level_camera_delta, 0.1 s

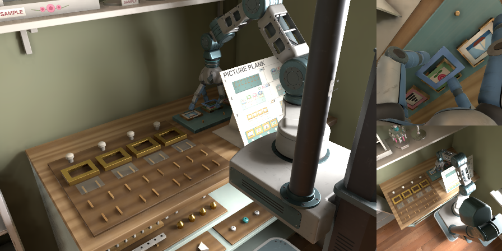R 83 572 1258, 0 100 -1, -60 0 80, 51, tips 0 -35 157, 112 0 148, 0 35 157, -113 0 147. Base. Camera 645, -2 48 88, 100 4 0

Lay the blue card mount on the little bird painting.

R538500538500501500485t500502499i500500500m500495498r500500500 B500500500
